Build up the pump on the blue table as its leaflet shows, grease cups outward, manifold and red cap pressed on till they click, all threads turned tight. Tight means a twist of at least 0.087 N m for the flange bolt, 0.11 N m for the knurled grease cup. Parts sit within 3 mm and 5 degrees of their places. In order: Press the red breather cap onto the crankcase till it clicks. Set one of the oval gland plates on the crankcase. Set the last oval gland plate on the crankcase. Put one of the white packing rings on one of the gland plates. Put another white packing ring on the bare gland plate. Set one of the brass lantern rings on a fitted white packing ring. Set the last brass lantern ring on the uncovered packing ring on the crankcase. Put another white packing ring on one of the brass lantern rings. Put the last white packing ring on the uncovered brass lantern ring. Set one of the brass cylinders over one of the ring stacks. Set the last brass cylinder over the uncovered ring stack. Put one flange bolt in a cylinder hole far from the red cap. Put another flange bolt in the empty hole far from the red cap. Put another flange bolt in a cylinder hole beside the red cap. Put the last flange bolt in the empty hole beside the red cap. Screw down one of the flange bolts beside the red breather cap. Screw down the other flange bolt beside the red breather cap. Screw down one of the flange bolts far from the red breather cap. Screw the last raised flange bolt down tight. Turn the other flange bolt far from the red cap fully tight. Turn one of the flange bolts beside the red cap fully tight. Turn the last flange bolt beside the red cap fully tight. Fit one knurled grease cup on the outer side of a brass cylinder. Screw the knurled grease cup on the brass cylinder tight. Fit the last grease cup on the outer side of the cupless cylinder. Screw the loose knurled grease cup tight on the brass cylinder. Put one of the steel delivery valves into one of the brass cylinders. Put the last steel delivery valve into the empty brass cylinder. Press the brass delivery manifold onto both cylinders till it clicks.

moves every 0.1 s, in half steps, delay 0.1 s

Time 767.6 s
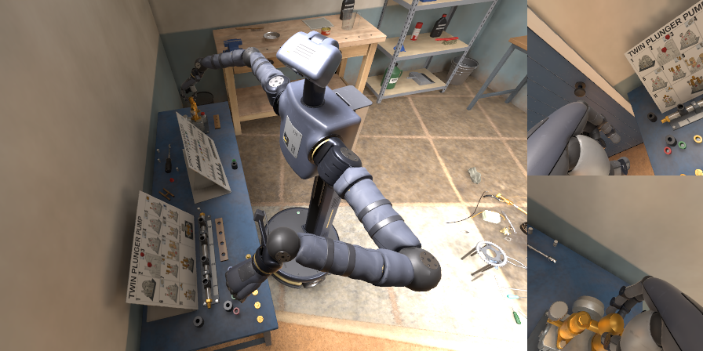C551 R384714578500600498400500492021t515529624i524565625m506565625r490543556l478542551e481646560 L479676302500600500593500536011t515472625i515435626m506457574r490460566l479461560e580646300

Rt500498500i500501500m500501500
Rt500498500i500503500m500502500
Rt500497500i500503500m500504500
Rt500493500i500507500m500508500r500499502l500499501
R500500500t500493500i500505500r500498504l501497503
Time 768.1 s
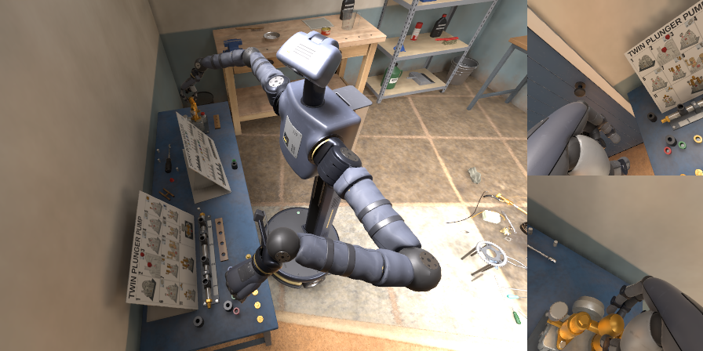C551 R384714578501600498400500492028t515525624i524568625m505569625r490543556l478542551e481646560 L479676302500600500593500536011t515472625i515435626m506457574r490460566l479461560e580646300

Rt500496500m501503500r500499503l500499504
Ri500501500r500499506l500499503
Rl500499506
R500488500r500499505
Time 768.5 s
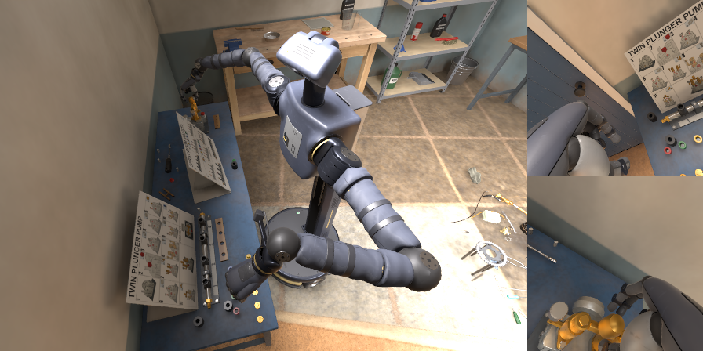C551 R384714578501600498400500492038t515520624i524573625m506574625r490541562l478540555e481646560 L479677302500600500593500536011t515472625i515435626m506457574r490460566l479461560e580646300

R500468500r500500502l501500504
R500458500r500500502
R500460500
R500472502
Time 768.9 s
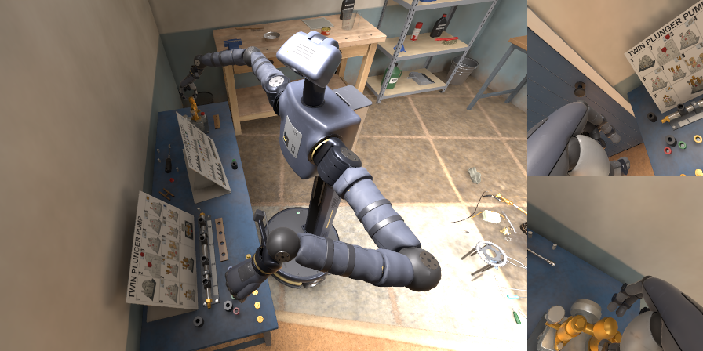C551 R384707578500600498400500492038t515520624i524573625m506573625r490540565l479539560e482645560 L479677302500600500593500536011t515472625i515435626m506457574r490460566l479461560e580646300

hold
R500498500
hold
hold
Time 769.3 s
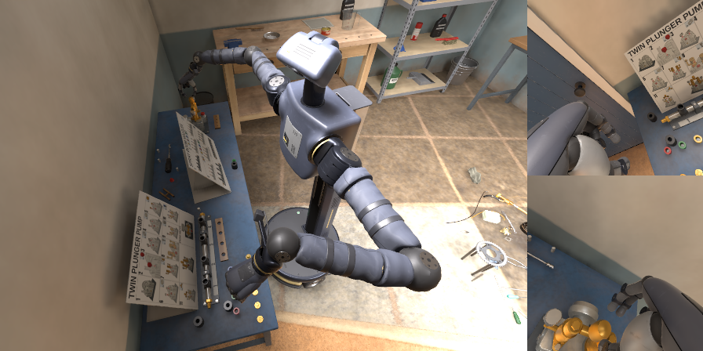C551 R384705578501600498400500492038t515520624i524573625m506573625r490540566l479539560e483645560 L479677302500600500593500536011t515472625i515435626m506457574r490460566l479461560e580646300

hold
hold
R500502500
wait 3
R502480500t500492500i500509500m500509500
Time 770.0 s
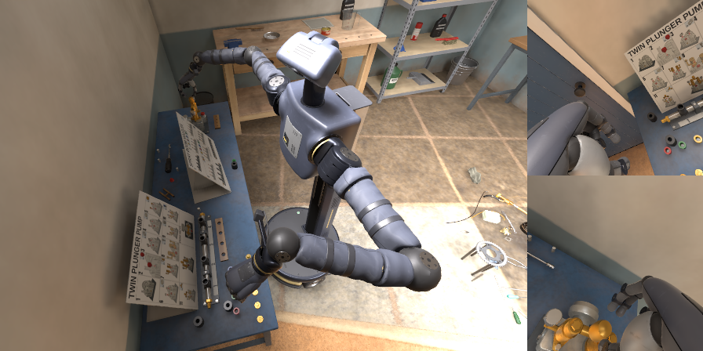C551 R384705578501600498400500492038t515520624i524573625m506573625r490540566l479539560e482645560 L479677302500600500593500536011t515472625i515435626m506457574r490460566l479461560e580646300

R506456501t500484500i500516500m500516500
R528436506i500515500e533500512 Le502500500
R556428513
R584432519
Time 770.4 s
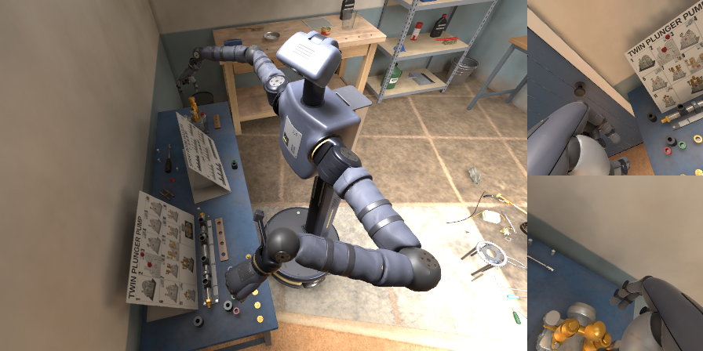C551 R388695578500600498400500492067t515506624i524588625m506588625r490540566l479539560e490645562 L479677302500600500593500536011t515472625i515435626m506457574r490460566l479461560e580646300

R598440521
R594450519
R579458518
R564468513
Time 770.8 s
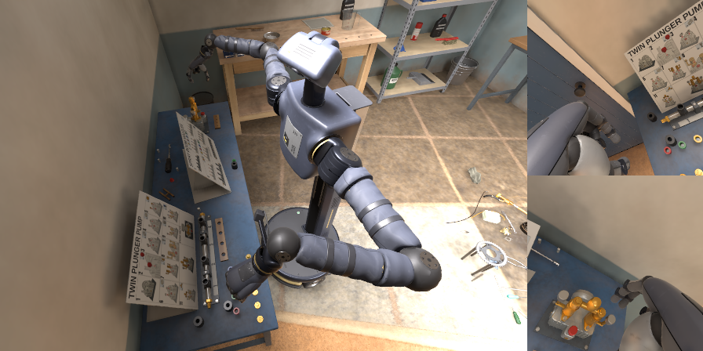C551 R407683583500600498400500492071t515504624i524589625m506589625r490540566l479539560e508643565 L479676302500600500593500536011t515472625i515435626m506457574r490460566l479461560e580646300

R551474510
R537480509
R526486507500500498500
R513492503
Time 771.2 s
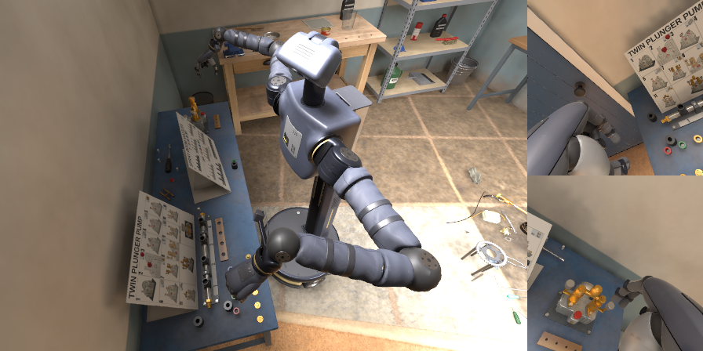C551 R417678585500600498400500492071t515504624i524589625m506589625r490540566l479539560e515642565 L479677302500600500593500536011t515472625i515435626m506457574r490460566l479461560e580646300

hold
hold
hold
hold
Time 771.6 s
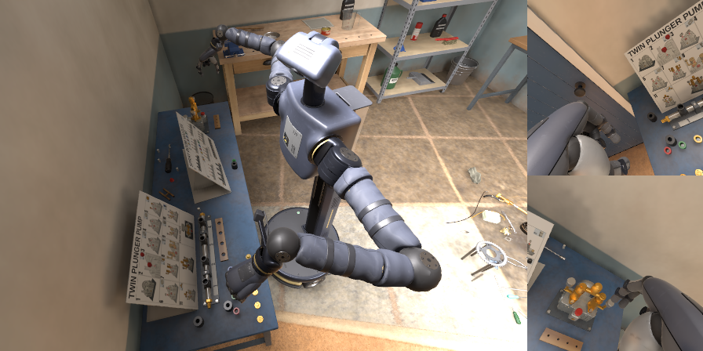C551 R418677585501600498400501492071t515504624i524589625m506589625r490540566l479539560e515642565 L479677302500600500593500536011t515472625i515435626m506457574r490460566l479461560e580646300

hold
hold
hold
hold
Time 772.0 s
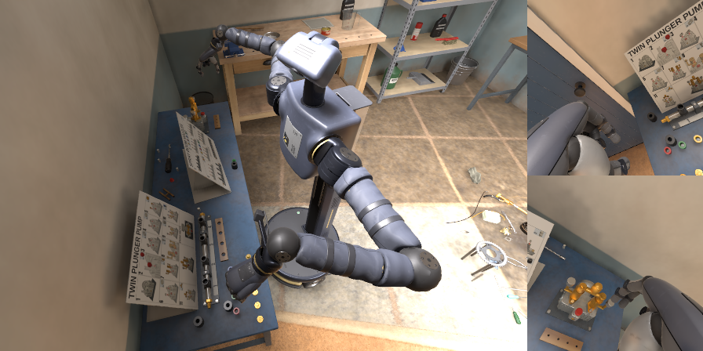C551 R418677585501600498400501492071t515504624i524589625m506589625r490540566l479539560e515642565 L479677302500600500593500536011t515472625i515435626m506457574r490460566l479461560e580646300

hold
hold
hold
hold
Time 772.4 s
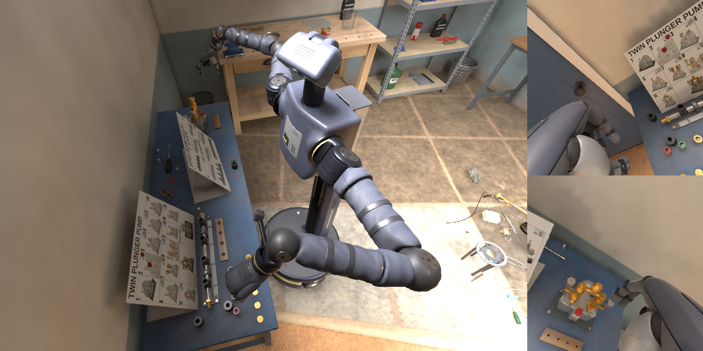C551 R418678585501600498400501492071t515504624i524589625m506589625r490540566l479539560e515642565 L479677302500600500593500536011t515472625i515435626m506457574r490460566l479461560e580646300

done
